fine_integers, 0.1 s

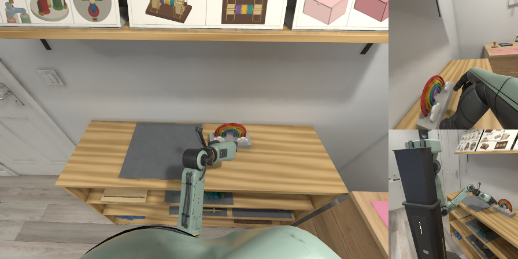R 380 -457 125, 54 -46 -71, -65 -76 0, 55, tips 19 5 149, 19 107 150, 8 52 89, -13 48 80. Base. Head -40 49. Camera 90 -50 789, 50 -41 -76, -64 -77 0
38047,-45657,12518,25173,-9349,10394,5527,1911,534,14858,1950,10703,15030,790,5241,8929,-1327,4831,7955,0,0,0,-6897,8605

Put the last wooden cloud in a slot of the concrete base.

done
